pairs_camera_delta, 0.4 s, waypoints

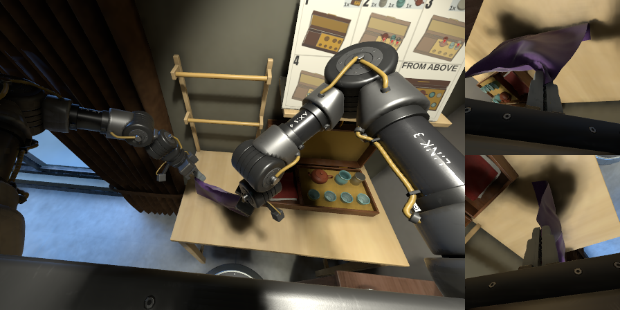R 47 151 587, -8 38 92, -50 79 -36, 2. L -120 87 677, 51 58 64, -47 -44 77, 2. Base. Head 5 52. Camera 760, 0 -62 -78

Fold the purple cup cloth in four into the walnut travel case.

R: position x=-11 y=+28 z=+4 rotation rx=+0.0 ry=+0.0 rz=+0.0 grip=+2 | L: position x=-11 y=+27 z=+4 grip=+2 | base forward=+0 left=+0 turn_left=+0.0 | head pan=-0.1 tilt=-0.1
